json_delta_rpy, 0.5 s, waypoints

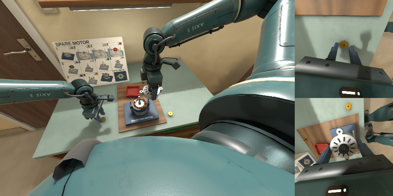R 364 -210 181, 1 0 -100, -96 29 -1, 77. L 447 46 37, 1 0 -100, -87 49 0, 34. Base. Head -29 50. Camera 97 -38 505, 56 -32 -76, -49 -87 0

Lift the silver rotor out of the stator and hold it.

{"right": {"position": {"x": -54.5, "y": -138.4, "z": -74.5}, "rotation": {"roll": -0.2, "pitch": 0.1, "yaw": 0.0}, "grip": 0.61}, "left": {"position": {"x": -33.4, "y": -110.2, "z": 120.5}, "rotation": {"roll": 0.1, "pitch": 0.1, "yaw": 0.0}, "grip": 0.24}, "head": {"pan": 0.0, "tilt": -0.1}}
